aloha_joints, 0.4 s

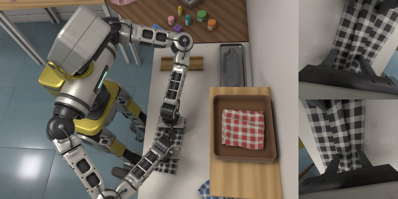R joints 57 36 -89 105 63 -78 -34, 362 -114 15, -4 4 -100, 97 25 -3, 54. L joints 71 18 -108 101 67 -68 14, 343 14 15, 1 -5 -100, -97 -24 1, 67. Torso joints 445. Base. Camera 592 -376 1222, -30 38 -88, 92 34 -17
[1.247, 0.313, -1.880, 1.762, 1.164, -1.194, 0.240, 0.61, 1.001, 0.635, -1.545, 1.831, 1.093, -1.368, -0.590, 0.49, 0.445, 0.000, 0.000, 0.000]

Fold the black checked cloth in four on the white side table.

[1.244, 0.313, -1.880, 1.757, 1.169, -1.191, 0.235, 0.61, 1.001, 0.628, -1.544, 1.807, 1.099, -1.361, -0.606, 0.58, 0.445, 0.000, 0.000, 0.000]
